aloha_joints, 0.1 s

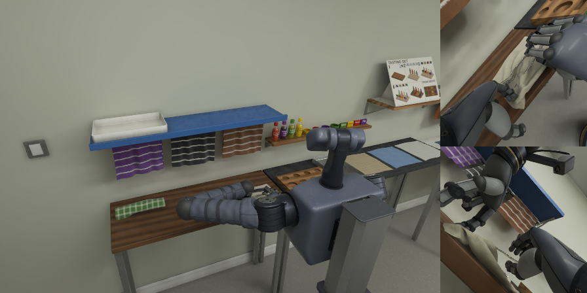R joints 55 19 -115 108 -57 -103 95, 484 -1 900, 93 -2 -37, 36 20 91, 20, tips 15 30 124, 21 64 126, 4 65 125, -12 64 122, -27 67 109. L joints 71 51 -90 127 43 -71 67, 446 132 874, -10 1 -99, -96 27 10, 58, tips 15 -10 124, 24 -83 126, 7 -83 125, -10 -40 66, -21 -39 59. Torso joints 682. Base. Camera -568 616 1816, 84 -29 -45, -32 -95 -1
[1.233, 0.888, -1.568, 2.216, 0.750, -1.236, 1.172, 0.60, 0.015, -0.010, 0.124, 0.024, -0.083, 0.126, 0.007, -0.083, 0.125, -0.010, -0.040, 0.066, -0.021, -0.039, 0.059, 0.958, 0.331, -2.003, 1.884, -0.994, -1.790, 1.651, 0.21, 0.015, 0.030, 0.124, 0.021, 0.064, 0.126, 0.004, 0.065, 0.125, -0.012, 0.064, 0.122, -0.027, 0.067, 0.109, 0.682, 0.000, 0.000, 0.000]

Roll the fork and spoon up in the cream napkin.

[1.231, 0.884, -1.572, 2.209, 0.759, -1.237, 1.167, 0.60, 0.015, -0.011, 0.124, 0.023, -0.082, 0.125, 0.007, -0.084, 0.126, -0.010, -0.040, 0.065, -0.021, -0.039, 0.059, 0.957, 0.330, -2.000, 1.885, -0.992, -1.792, 1.651, 0.13, 0.016, 0.038, 0.122, 0.021, 0.060, 0.125, 0.004, 0.063, 0.124, -0.012, 0.061, 0.122, -0.027, 0.063, 0.109, 0.682, 0.000, 0.000, 0.000]
